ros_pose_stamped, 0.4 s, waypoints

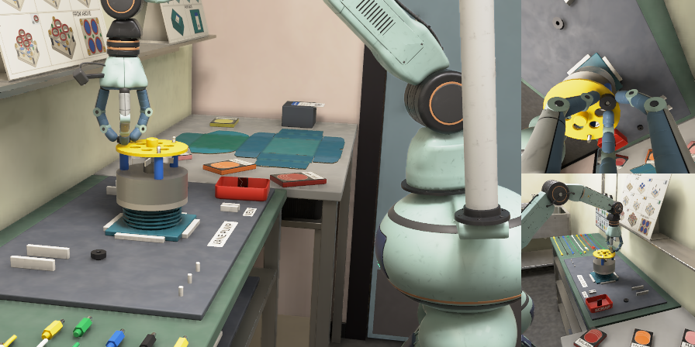R 563 141 190, 1 0 -100, 40 -92 0, 28, tips 0 -23 147, 19 10 146, -18 11 146. Base. Camera 67 1431 465, 17 -95 -24, -98 -18 3
pose: {position: {x: 0.5626, y: 0.1412, z: 0.1901}, orientation: {x: 0.979, y: 0.202, z: 0.003, w: 0.000}}
gripper: {position: 0.0277}
thumb: {thumb_x: 0.0000, thumb_y: -0.0226, thumb_z: 0.1465}
index: {index_x: 0.0190, index_y: 0.0098, index_z: 0.1461}
middle: {middle_x: -0.0184, middle_y: 0.0113, middle_z: 0.1465}
base: {forward: 0.0000, left: 0.0000, turn_left: 0.000}

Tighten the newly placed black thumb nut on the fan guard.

pose: {position: {x: 0.5624, y: 0.1416, z: 0.1904}, orientation: {x: 0.792, y: 0.610, z: 0.003, w: 0.002}}
gripper: {position: 0.0338}
thumb: {thumb_x: 0.0000, thumb_y: -0.0256, thumb_z: 0.1465}
index: {index_x: 0.0210, index_y: 0.0112, index_z: 0.1461}
middle: {middle_x: -0.0217, middle_y: 0.0132, middle_z: 0.1465}
base: {forward: -0.0001, left: -0.0002, turn_left: 0.000}
